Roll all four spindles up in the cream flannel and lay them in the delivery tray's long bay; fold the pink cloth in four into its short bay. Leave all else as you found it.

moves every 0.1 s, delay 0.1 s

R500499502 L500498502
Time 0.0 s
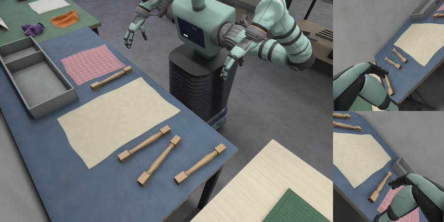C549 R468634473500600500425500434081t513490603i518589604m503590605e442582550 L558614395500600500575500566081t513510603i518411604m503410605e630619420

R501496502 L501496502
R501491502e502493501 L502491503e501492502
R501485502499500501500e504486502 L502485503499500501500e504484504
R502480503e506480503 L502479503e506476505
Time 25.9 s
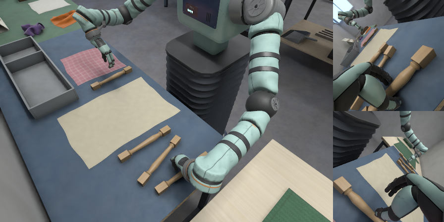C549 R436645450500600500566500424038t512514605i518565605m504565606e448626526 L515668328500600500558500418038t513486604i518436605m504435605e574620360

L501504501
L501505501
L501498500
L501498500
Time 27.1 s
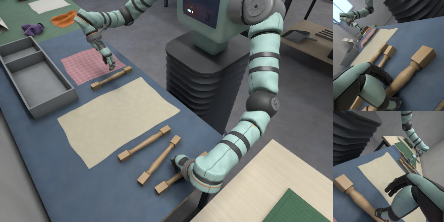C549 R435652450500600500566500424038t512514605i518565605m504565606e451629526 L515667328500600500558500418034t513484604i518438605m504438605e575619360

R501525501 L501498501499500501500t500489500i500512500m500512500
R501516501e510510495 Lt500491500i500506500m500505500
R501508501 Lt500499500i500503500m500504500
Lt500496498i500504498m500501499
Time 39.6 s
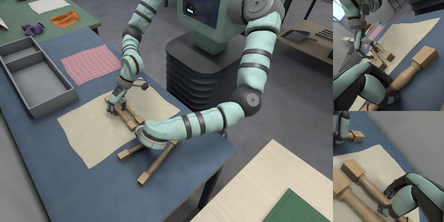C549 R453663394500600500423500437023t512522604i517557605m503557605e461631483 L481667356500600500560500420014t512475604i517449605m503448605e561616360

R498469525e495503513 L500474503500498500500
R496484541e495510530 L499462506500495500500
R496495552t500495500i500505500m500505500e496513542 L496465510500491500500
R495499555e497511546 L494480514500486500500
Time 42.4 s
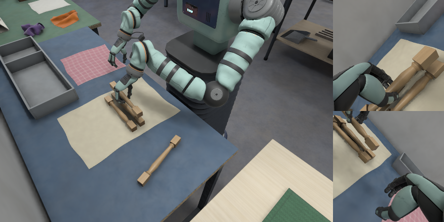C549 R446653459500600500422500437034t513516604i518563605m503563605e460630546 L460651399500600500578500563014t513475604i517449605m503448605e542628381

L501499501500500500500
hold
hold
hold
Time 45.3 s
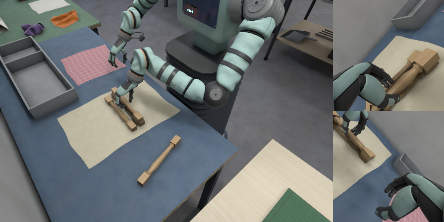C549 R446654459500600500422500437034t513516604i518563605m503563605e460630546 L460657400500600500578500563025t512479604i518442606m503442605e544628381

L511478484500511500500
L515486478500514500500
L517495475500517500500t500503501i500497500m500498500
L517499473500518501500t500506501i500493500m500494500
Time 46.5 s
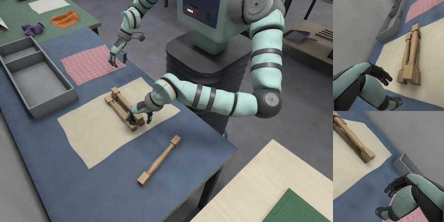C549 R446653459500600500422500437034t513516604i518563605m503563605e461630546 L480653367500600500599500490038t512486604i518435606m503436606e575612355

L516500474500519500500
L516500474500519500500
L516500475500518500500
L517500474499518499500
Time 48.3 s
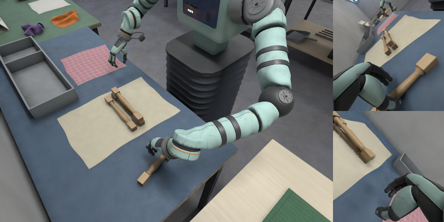C549 R446653459500600500422500437034t513516604i518563605m503563605e461630546 L496660340500600500580500440038t512486604i518435606m503436606e579609354

hold
L500505501500501500500
L500512502
L500514502
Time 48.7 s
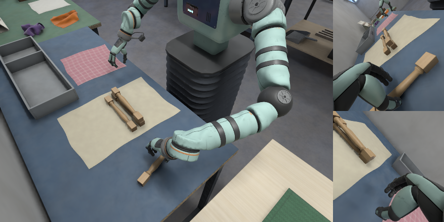C549 R446653459500600500422500437034t513516604i518563605m503563605e461630546 L496663340500600500580500440038t512486604i518435606m503436606e578610354

L500512501
L500507501
hold
L501498501
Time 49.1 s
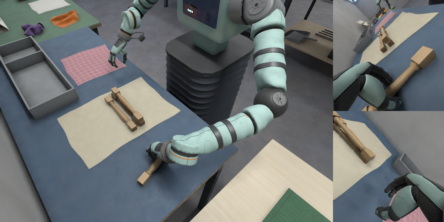C549 R446653459500600500422500437034t513516604i518563605m503563605e461630546 L496667340500600500580500440038t512486604i518435606m503436606e577612355

Lt500497500i500504499m500504499
Lt500491500i500509500m500509500
Lt500488500i500512500m500513500
Lt500489500i500512500m500511500
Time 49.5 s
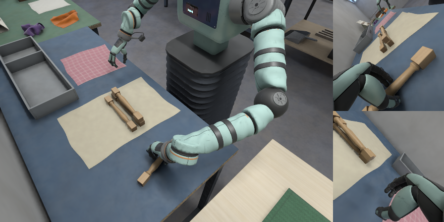C549 R446653459500600500422500437034t513516604i518563605m503563605e461630546 L496667340500600500580500440024t512479604i518443606m503443606e577612355

Lt500496500i500506500m500506500
Lt501500499i500502499m500502499
Lt501493497i500504498m501503498
Lt502486495i499507497m501505497
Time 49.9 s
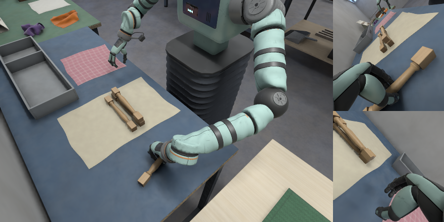C549 R446653459500600500422500437034t513516604i518563605m503563605e461630546 L496667340500600500580500440017t513477604i518448605m503448606e577612355

L501497501t501484495i499508497
L501490501i499509497m500505498
L500480502
L497468506500497500500
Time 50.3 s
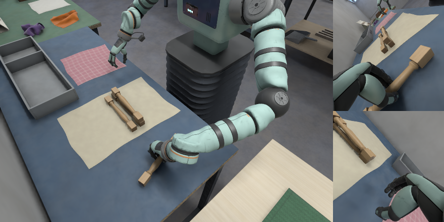C549 R446653459500600500422500437034t513516604i518563605m503563605e461630546 L496663340500600500580500440015t513475604i517448605m504448605e578610354

L493462510500493500500
L488473517500488500500
L484487522500484500500
L482495524501482500500
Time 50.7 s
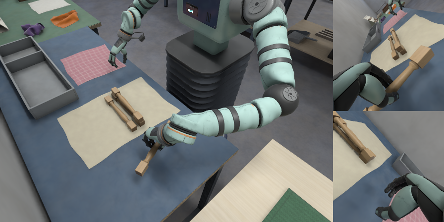C549 R446653459500600500422500437034t513516604i518563605m503563605e461630546 L490652347500600499589499455015t513475604i517448605m503448605e580606352

L481496525501481501500
L482496525500481501500
L482496525500481500500
L482496525500481500500
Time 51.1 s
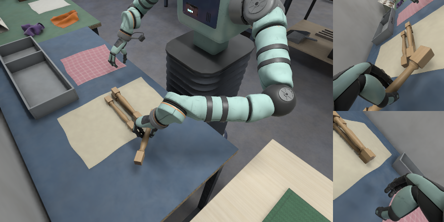C549 R446653459500600500422500437034t513516604i518563605m503563605e461630546 L482651357500600500598500482015t513475604i517448605m503448605e577606352

L482496525500482501500
L482496524500481501500
L482496524500481500500
L482497525500481500500
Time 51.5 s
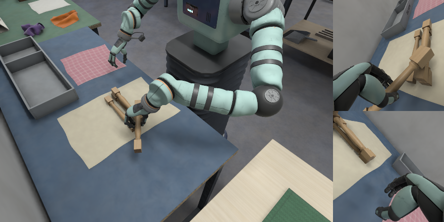C549 R446653459500600500422500437034t513516604i518563605m503563605e461630546 L473650368500600500599500511015t513475604i517448605m503448605e569610355

L482496525500481500500
L482496524500481500500
L482496524500481501500
L482496525500482501500
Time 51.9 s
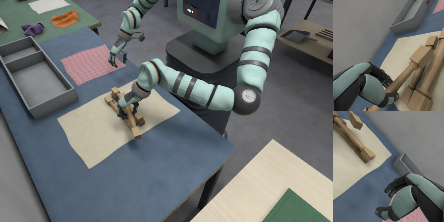C549 R446653459500600500422500437034t513516604i518563605m503563605e461630546 L465649379500600500592500539015t513475604i517448605m503448605e556614361

L482497525500482500500
L481499526500483500500
L481502526500486500500
L485504522500492501500
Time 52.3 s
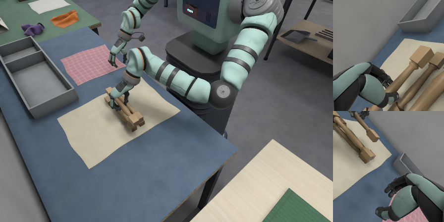C549 R446654459500600500422500437034t513516604i518563605m503563605e461630546 L456650390501600500579500561015t513475604i517448605m503448605e541617371

L490506516500497501500
L496504508t500486496
L500500502
hold
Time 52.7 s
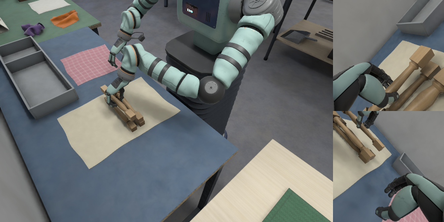C549 R446654459500600500422500437034t513516604i518563605m503563605e461630546 L453652394500600500578500563015t512475604i517448605m503448605e538618375

hold
hold
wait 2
L502498499
hold
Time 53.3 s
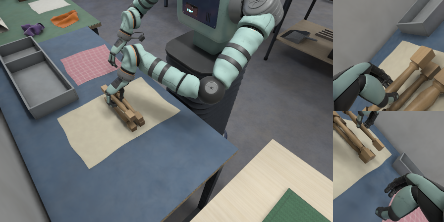C549 R446654459500600500422500437034t513516604i518563605m503563605e461630546 L453652394500600500578500563015t512475604i517448605m503448605e538618375

hold
hold
L502503500
L502508500
L501512500
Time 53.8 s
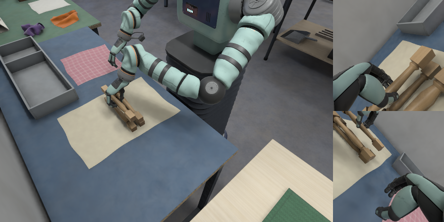C549 R446654459500600500422500437034t513516604i518563605m503563605e461630546 L453653394500600499578500563015t512475604i517448605m503448605e538619375

L501515501
L502513501
L502509500t500489497i500506498m500504498
L501504500t500496499i500502499m500501499
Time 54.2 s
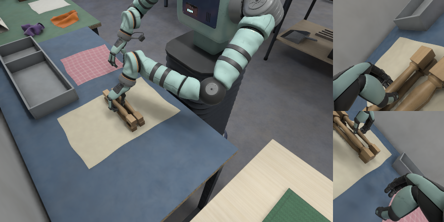C549 R446654459500600500422500437034t513516604i518563605m503563605e461630546 L453660394500600500578500563015t512475604i517448605m503448605e539621376

L501501500t500501500i500499500m500499500
Lt500501500i500499500m500499500
Lt500502500i500498500m500498500
Lt500502500i500498500m500498500
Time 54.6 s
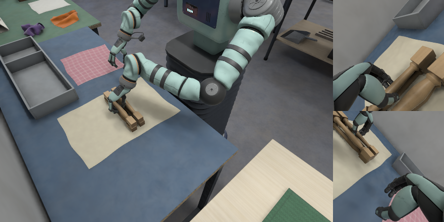C549 R446654459500600500422500437034t513516604i518563605m503563605e461630546 L453661394500600500578500563018t512477604i517447605m503446605e539621377

Li500498500m500498500
Li500498500m500497500
L501497500i500498500
L501490500t501500500i500498500
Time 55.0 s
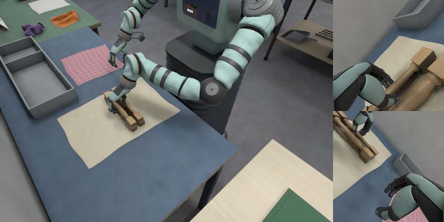C549 R446654459500600500422500437034t513516604i518563605m503563605e461630546 L453661394500600500578500563022t512479604i517444605m503443605e539621377

R502499500 L504482500
R507500497 L517479500t501501500i500499500
R514502493 L532480501
R525505486 L545488501
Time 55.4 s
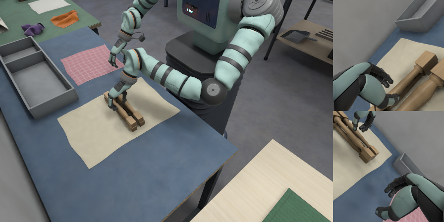C549 R448654458500600500423500437034t513516604i518563605m503563605e462632544 L458654394500600500578501563024t513479604i517443605m503442605e544622374

R534508481e512520474 L552497501t500504500i500496500m500496500e537511487
R537510479e516521472 L555502501t500505500i500495500m500495500e540510488
R536510480e519520473 L555503501e543509491
R527507485e515514479 L555503502e544508493
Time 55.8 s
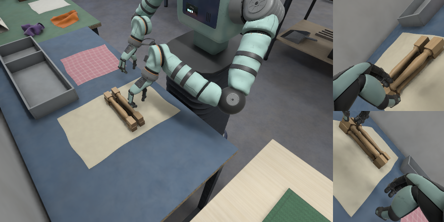C549 R462659450499600500422500437034t513516604i518563605m503563605e469642532 L480653395499600499578501563031t513483604i517439605m503438605e562627368

R517503491e510508487 L554504503t500501501e545505494
R508501496e505504494 L550508505e544503496
Re501500498 L543511506
L529514506
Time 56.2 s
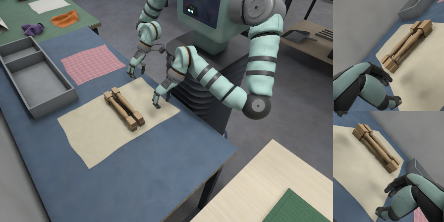C549 R468660446500600500422500437034t513516604i518563605m503563605e472644529 L502655396499600500578501563034t512484605i517438605m503437605e581628367

L515514506
R500499501 L506508504
L502502502
L501499501
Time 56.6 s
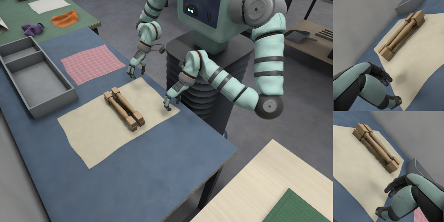C549 R468660446500600500422500437034t513516604i518563605m503563605e472644529 L508660398500600500578501563034t513484605i517438605m503437605e585629368

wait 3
L500499501
hold
hold
R500504501 L500504501
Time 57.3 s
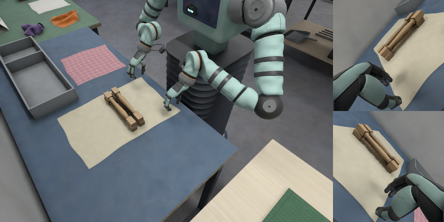C549 R468660446500600500422500437034t513516604i518563605m503563605e472644529 L508660398500600500578500563034t513484605i517438605m503437605e585629368

R500510501 L501509501
R501512501 L501512501
R501512500 L500512501
R501510500 L500510501
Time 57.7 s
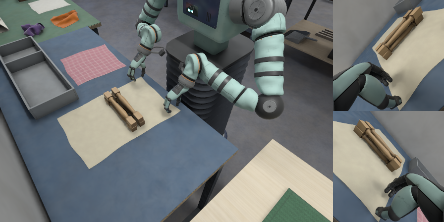C549 R468665446500600500422500437034t513516604i518563605m503563605e471643531 L508665398500600500578500563034t513484605i517438605m503437605e586630368

R501508501t500503500i500498500m500497500 L501508501t500496500i500502501m500503500
R499504500t500505500i500496500m500495500 L500504500t500494500i500504501m500505500
R499500499 L499501499t500494500i500504500
R498500498t500505500i500496500m500495500 L498501498t500494500i500506500m500505500
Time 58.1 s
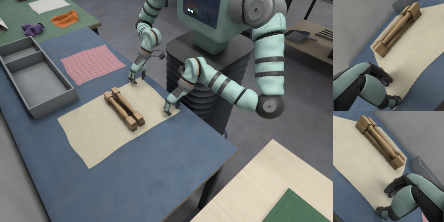C549 R468668446500600500422500437029t513518604i518560605m503560605e470642532 L508668398500600500578500563029t512482605i517440606m503440605e586630369

R497500498t500504500i500496500m500495500 L498501498t500494500i500507500m500505500
R497500498t500504500i500496500m500495500 L498501498t500494500m500505500
R498500498t500504500i500496500m500495500e495498498 L498501498t501494500i500507500m500505500
R498500498t500504500i500496500m500495500 L498501498t501493500i500507500m500505500
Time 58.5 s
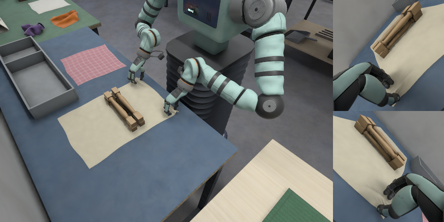C549 R467668445500600500422500437021t512522604i518556605m503554605e469642531 L507668397500600500578500563018t512477605i517446606m503446605e586630368

R498500499t500504500i500496500m500495500 L497501498t501493499i500507499m500505500
R498500499t500504500i500496500m500495500 L498501498t500493499i500508499m500505500
R497500498t500504500i500496500m500495500 L498501498t500494500i500507500m500505500
R497500498t500505500i500496500m500495500 L498501498i500506500m500505500
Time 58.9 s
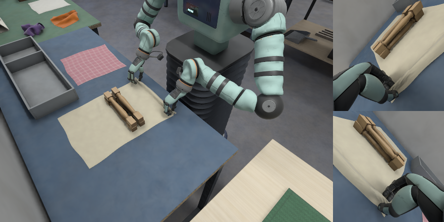C549 R466668444500600500422500437012t512526604i518551605m503549605e468642530 L506668396500600500578500563005t513470604i517453606m503452605e585629368

R498500499t500505500i500496500m500495500 L498501499t500496500i500506499m500505500
R499500499t500505500i500496500m500495500 L499501499t500493500i500506498m500505500e497498498
Rt500505500i500496500m500495500 Lt500497499m500505500
Rt500505500i500496500m500494500 Lm500506500
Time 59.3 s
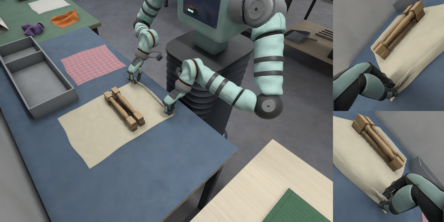C549 R465668444500600500422499437002t512531605i518546605m503543605e468642530 L505668396500600500578500563000t512468606i518457606m503457606e584629367

R500501500t500506500i500495500 Lt501489497i499506498m500502499
Rt500507499i500495499m501498499 Lt502483494i499509496m501503497
R500500501t500503499i500494499 L500500499t502478492i498512495m501503497
R499495499t501508498i499497499m501496499 L498495498
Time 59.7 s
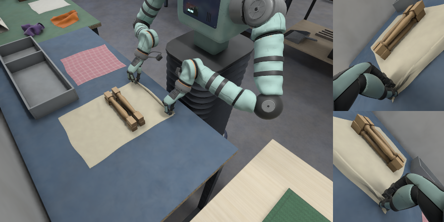C549 R465668443499600500422499437000t512531606i518543606m503541606e468642530 L505668396500600500578500563000t512468606i518458606m503459605e584629367

R497488498t501514496i499493498m500493498 L497488497
R497483497t501519493i498490496m500492496 L497483497500500500500m500505498
R498483498t502520492m501492495 L497483498
R499489500t502520492i498488495m502493496 L499489500t501479492
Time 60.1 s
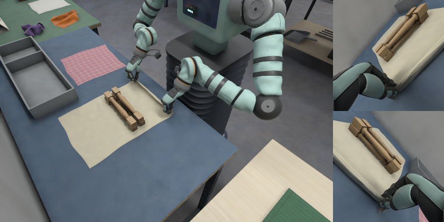C549 R464663442500600500423500437000t513533606i518543606m502539606e468642527 L503663394500600500578500563000t513468606i520459605m504459605e582628366

hold
L500498501
hold
hold
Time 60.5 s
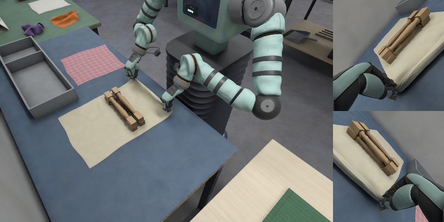C549 R463661442500600500422500437000t514533605i516544606m506540606e468642526 L503661394500600500578500563000t513468606i520459605m503460605e582628366

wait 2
R498493498501500499500 L497493498501500499500
R493486494502500497500e496499485 L493485495502500497500
R486478489504500495500e493499473 L485477490503500495500
R480472484505500494500e493498462 L478471485505500494500e471482487
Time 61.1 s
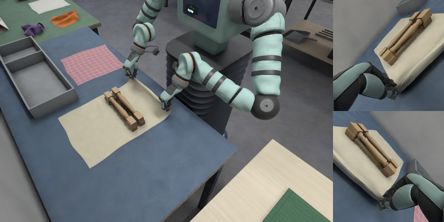C549 R461657440503600502422504437000t514533605i516544606m506540606e467642520 L501657392503600502578496563000t513468606i520459605m503460605e577625364

R475472479506500493500e491494456 L473471480507500492500
R472476477507500492500e487488455 L471475477507500491500
R471483477508500491500e483482459 L470482476507500491500
R472489477508500490500e475475467 L470488476508500491500
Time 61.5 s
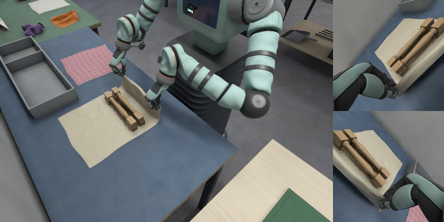C549 R449647431515598513424520438000t514533606i516544606m506540606e461638501 L488646383516598512576480562000t513468606i520459605m503460605e563615359

R473495478507500491500e473471475 L471495478508500491500
R475501481507500491500 L474502480507500491500t502478492
R479506484506500492500 L478507482506500492500
R483511487505500494500 L482512486505500494500
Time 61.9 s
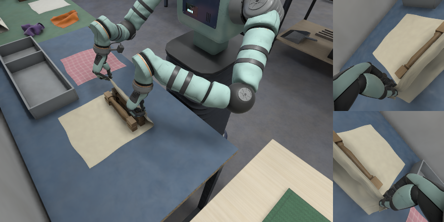C549 R438646421530592525429539442000t514533606i516544606m506540606e453627490 L476645373530592524572461558000t513468606i520459605m503460605e550610361

R485514489504500495500 L486515488504500495500
R487515490503501496500 L488517489503500496500
R490514492502500497500 L490515492502500497500
R492511495501500498500i501488495m498493496 L493511495501500498500
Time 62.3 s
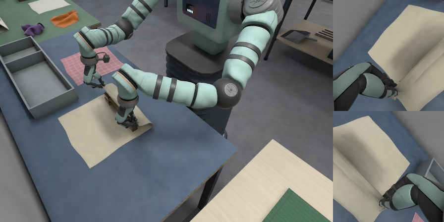C549 R431653416538587531433549445000t514533606i516544606m506540606e452623483 L469653368538587531568451555000t513468606i520459605m503460605e543610365

R496505498t500513495i501493497m497498497 L497506498500500499500t501486495i497506497m500500498
R500500500t499500498i501506500m498508499 Lt500500498i498495500m500491500
R502499501500500501500t499490499i501510499m499513500 Lt500509499i498486501m500484501
Rt499488500i501513500m500512500 Lt501511499i500484501m500485501
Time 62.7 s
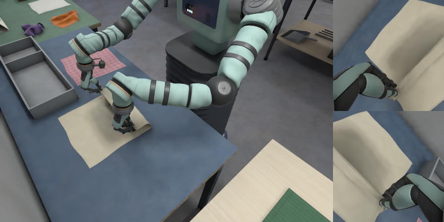C549 R430655415539587531433550445000t514533604i517546606m503544605e452623483 L468655367539586531567450554000t511468605i518458605m503455605e542610366

R501498501t499488500i501510499m500512499 Lt501511499i499484499
Rt500495500i500505500m500506499 Lt500505500i500493499
Ri500501500 Lm500499500
R500498500 L500498500i500501500
